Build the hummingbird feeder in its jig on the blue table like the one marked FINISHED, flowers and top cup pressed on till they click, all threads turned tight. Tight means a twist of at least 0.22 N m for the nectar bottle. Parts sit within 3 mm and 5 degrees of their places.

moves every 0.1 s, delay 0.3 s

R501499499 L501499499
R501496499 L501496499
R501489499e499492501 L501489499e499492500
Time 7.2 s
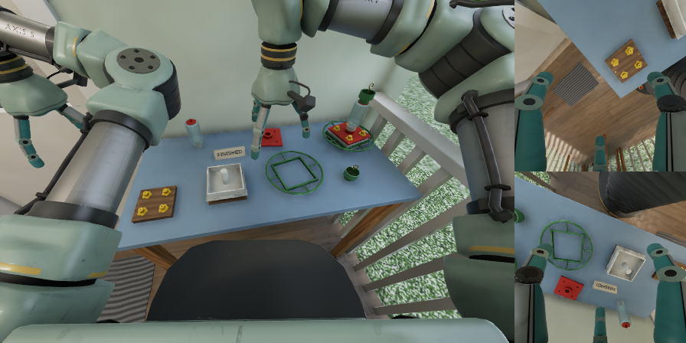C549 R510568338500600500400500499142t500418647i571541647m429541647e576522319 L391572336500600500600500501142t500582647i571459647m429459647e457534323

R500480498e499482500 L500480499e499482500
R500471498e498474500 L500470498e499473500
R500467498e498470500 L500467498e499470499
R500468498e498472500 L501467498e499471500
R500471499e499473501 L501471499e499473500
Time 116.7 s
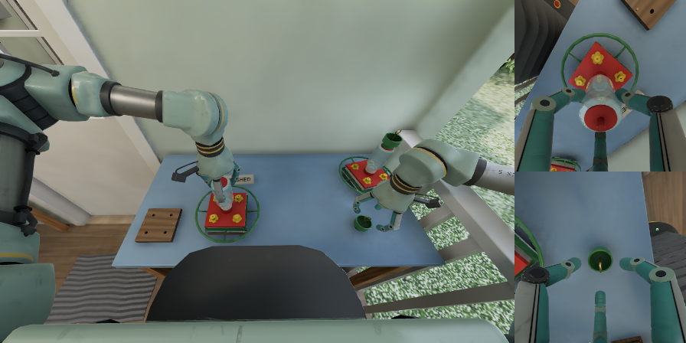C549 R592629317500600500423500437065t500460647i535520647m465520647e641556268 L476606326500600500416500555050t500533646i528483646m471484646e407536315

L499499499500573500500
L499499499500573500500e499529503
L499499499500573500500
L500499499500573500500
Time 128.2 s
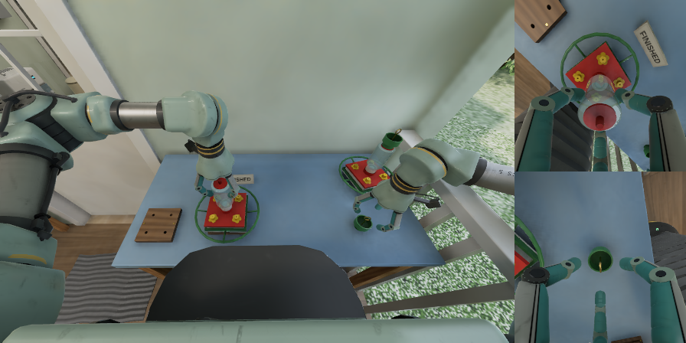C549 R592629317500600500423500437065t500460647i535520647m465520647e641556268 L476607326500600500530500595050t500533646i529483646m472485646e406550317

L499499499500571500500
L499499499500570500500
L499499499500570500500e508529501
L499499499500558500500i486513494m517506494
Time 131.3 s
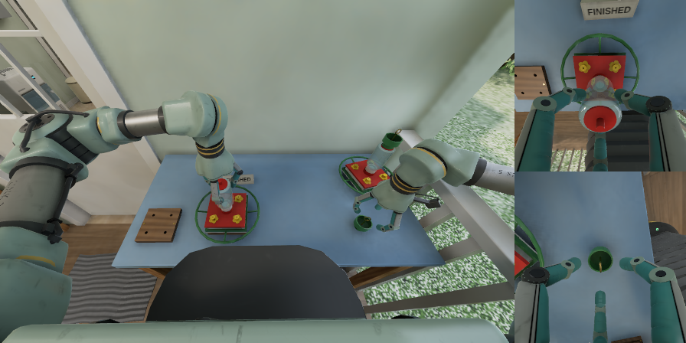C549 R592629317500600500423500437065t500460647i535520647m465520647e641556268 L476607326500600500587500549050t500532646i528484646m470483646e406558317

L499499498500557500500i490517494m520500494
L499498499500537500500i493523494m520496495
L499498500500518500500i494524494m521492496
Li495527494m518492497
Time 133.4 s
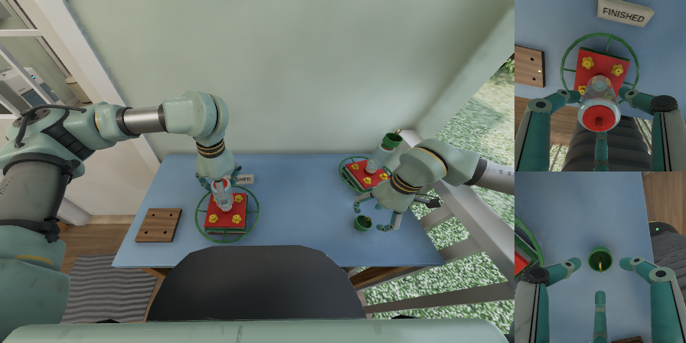C549 R592629317500600500423500437065t500460647i535520647m465520647e641556268 L476607326500600500561500580061t500539646i531478646m466482646e406553317

L499499499500442500500t500496500i497503500m503501500
L499499499500458500500t500495500m504501500
L499499499500476500500i496503500
Lt500495500i501500500m504501500
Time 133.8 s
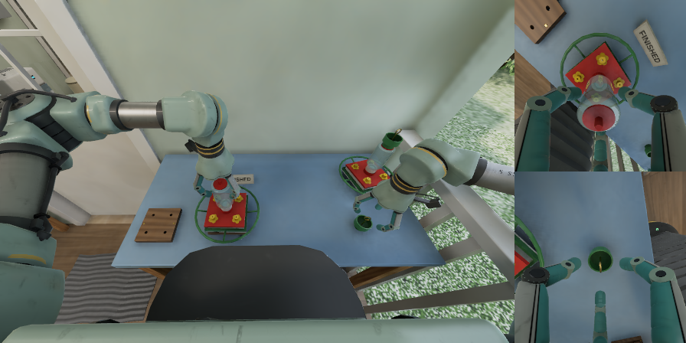C549 R592629317500600500423500437065t500460647i535520647m465520647e641556268 L476607326500600500496500600060t500538646i533480646m467482646e406545317

Lt500496500i500499500m503502500
Lt500501500m500500501
Lt500496499i493504499m505504499
Lt500491497i486508496m512507496
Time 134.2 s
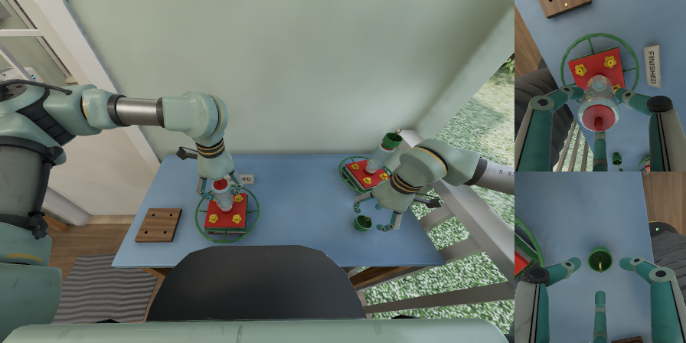C549 R592629317500600500423500437065t500460647i535520647m465520647e641556268 L476607326500600500475500597053t500533647i532482647m470482646e406543316

Lt500486496i482510494m517510494
L499498498500511500500m516509494
L499498499500529500500e500515502
L499498498500547500500t500488496
L499499499500557499500i486512494m517506494
L499498499500561499500i489517494m520501494
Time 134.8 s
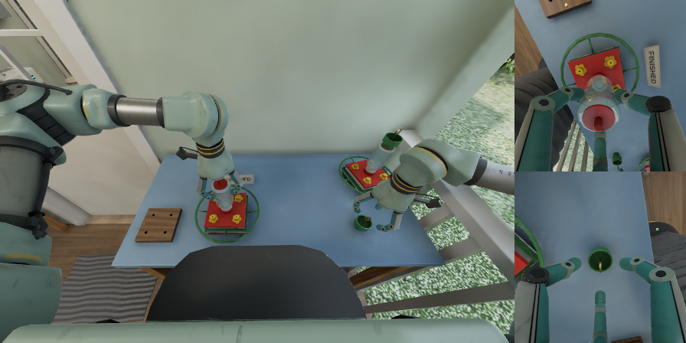C549 R592629317500600500423500437065t500460647i535520647m465520647e641556268 L476607326500600500480500598050t500532646i529482646m471484646e406544316

L499498498500562500500i492523494m520494495
L499498499501563500500t500488496i495528494m519489496
L499499500501563500500i496529494m513490498
L499500500500563500500i499526495m506497499e503528501
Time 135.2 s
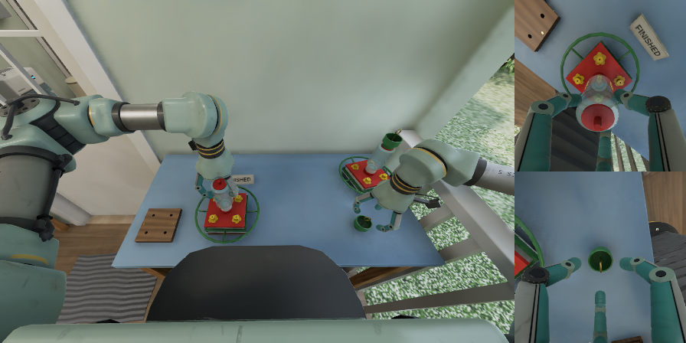C549 R592629317500600500423500437065t500460647i535520647m465520647e641556268 L476607326501600499540500592048t500532646i523472645m472493644e406552317

L499499499500563500500i501525496m502503499
L500499499500564500500i503524497m497505501
L500500499500564500500i505523498m502508498
L500501499500553500500i496514498
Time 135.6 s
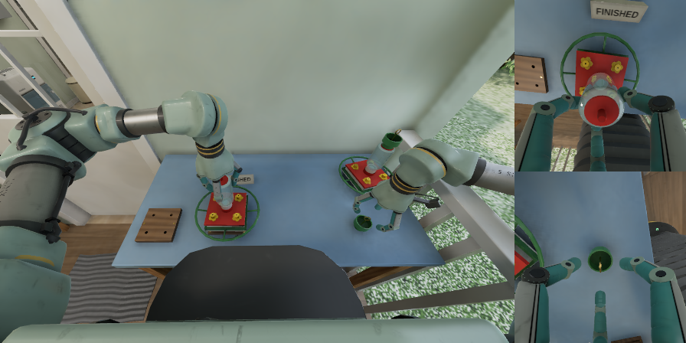C549 R592629317500600500423500437065t500460647i535520647m465520647e641556268 L476608326500600500589500545045t500538647i517475643m484483643e407560317

L501502500500533500500t500485495i493513497m507506497
L500502500499515500500t500494499i493505499m504503499
L500500499t500500501i500503502m499500502
Lt500504502i505500503m495497503
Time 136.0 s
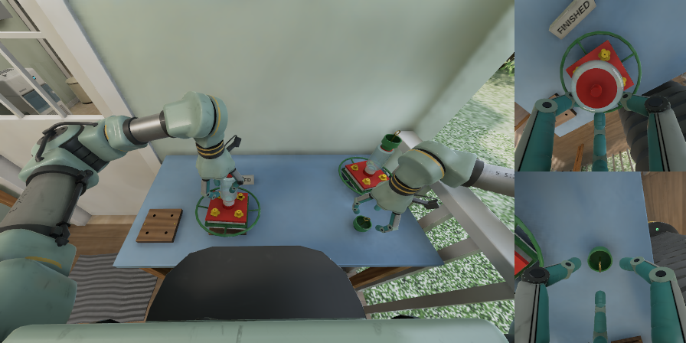C549 R592630317500600500423500437065t500460647i535520647m465520647e641556268 L475608326500600500598500480025t500523643i518489642m484491642e408566318

Lt500505502i507499503m493496503
Lt500505502i508498503m494496503
L500500500500500500500t500506502i510497503m493496502
Lt500510501i514494503m489494502
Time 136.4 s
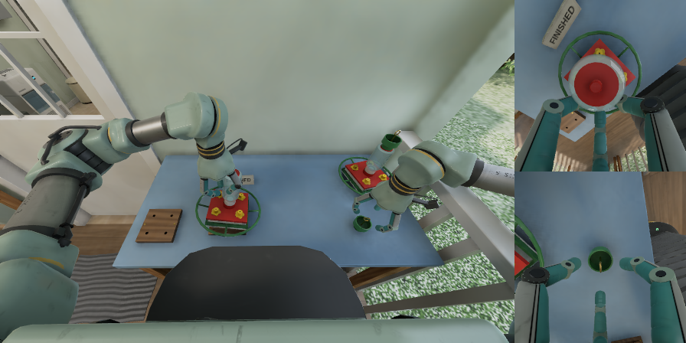C549 R592630317500600500423500437065t500460647i535520647m465520647e641556268 L476608326500600499596500473022t500522644i514489643m484491643e408567318

Lt500513501i517493503m487493501
L499500499500497500500i516494502
L499500499500481500500i514496502
L499499499500462500500i511498501
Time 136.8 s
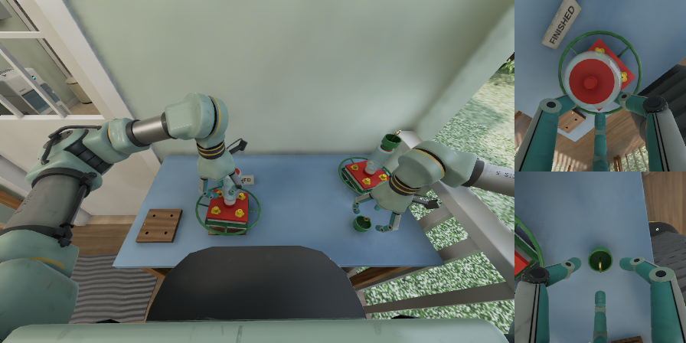C549 R592630317500600500423500437065t500460647i535520647m465520647e641556268 L476608326500600500596500473041t500531646i521485645m475485646e409567318

L499499499500447500500i509499501
L499499499500441500500i506500500
L499499499501439500500i504501500e497481500
Re500500501 L499498499501439500500i501503500
